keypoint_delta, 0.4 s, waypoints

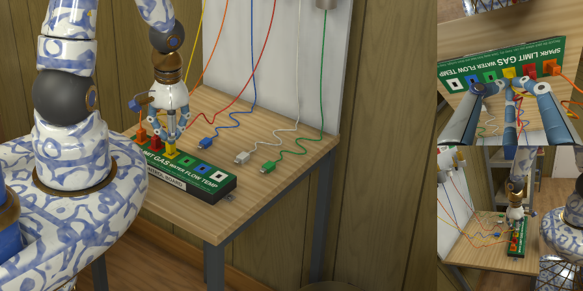R -109 895 1364, -1 100 2, -18 -3 98, 7, tips 0 -10 147, 10 6 147, -11 6 146. Camera 1717, 0 56 83, 100 0 0

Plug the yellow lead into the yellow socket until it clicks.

R498513502501499502506501487t500514492i483490489m517491489
